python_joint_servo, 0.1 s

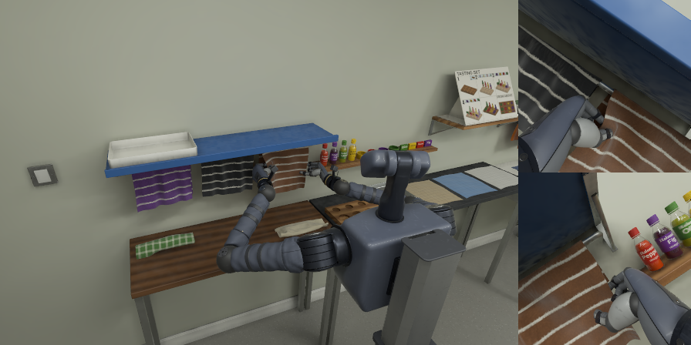R joints 61 33 -65 99 -16 -41 148, 698 -41 1117, 61 78 -15, 78 -55 31, 16, tips 15 25 124, 15 69 125, 7 43 74, -10 40 66, -21 39 60. L joints 53 43 -45 109 2 -40 129, 678 146 1173, 65 -74 -15, -74 -60 -30, 0, tips 15 -41 125, 17 -54 126, 6 -45 63, -10 -43 56, -22 -42 51. Torso joints 683. Base. Camera -568 616 1816, 84 -29 -45, -32 -95 -1
right.servo_j([1.063, 0.580, -1.140, 1.727, -0.287, -0.724, 2.588])
right.gripper.move(0.016)
right.move_thumb(0.015, 0.025, 0.124)
right.move_index(0.015, 0.069, 0.125)
right.move_middle(0.007, 0.043, 0.074)
right.move_ring(-0.010, 0.040, 0.066)
right.move_little(-0.021, 0.039, 0.060)
left.servo_j([0.917, 0.759, -0.788, 1.897, 0.033, -0.707, 2.246])
left.gripper.move(0.000)
left.move_thumb(0.015, -0.041, 0.125)
left.move_index(0.017, -0.054, 0.126)
left.move_middle(0.006, -0.045, 0.063)
left.move_ring(-0.010, -0.043, 0.056)
left.move_little(-0.022, -0.042, 0.051)
torso.move(0.683)
base.move(0.000, 0.000, 0.000)

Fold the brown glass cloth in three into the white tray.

right.servo_j([1.059, 0.572, -1.132, 1.717, -0.293, -0.717, 2.597])
right.gripper.move(0.012)
right.move_thumb(0.015, 0.029, 0.124)
right.move_index(0.015, 0.066, 0.125)
right.move_middle(0.007, 0.044, 0.074)
right.move_ring(-0.010, 0.039, 0.066)
right.move_little(-0.021, 0.039, 0.059)
left.move_thumb(0.016, -0.053, 0.121)
left.move_index(0.019, -0.041, 0.121)
left.move_little(-0.021, -0.042, 0.051)
